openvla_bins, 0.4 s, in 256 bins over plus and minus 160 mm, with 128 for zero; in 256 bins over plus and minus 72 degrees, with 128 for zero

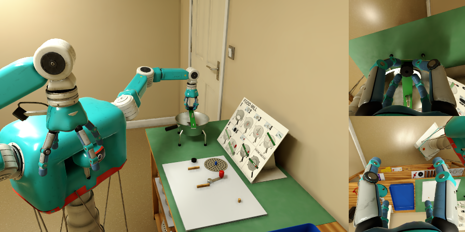R -223 86 609, 0 91 42, 58 -34 74, 126, tips 0 -73 123, 72 0 123, 0 72 123, -72 0 123. L 103 -53 1696, 0 91 42, 72 -29 64, 36, tips 0 24 123, 25 0 123, 0 -25 123, -25 0 123. Base. Camera 830, 0 -91 -42

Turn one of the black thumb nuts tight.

128 128 128 128 128 128 255 128 128 128 128 128 128 128 128 128 128 128 128 128 128 128 129 52 92 72 128 128 128 128 128 128 128 128 128 128 128 128 128 128 128
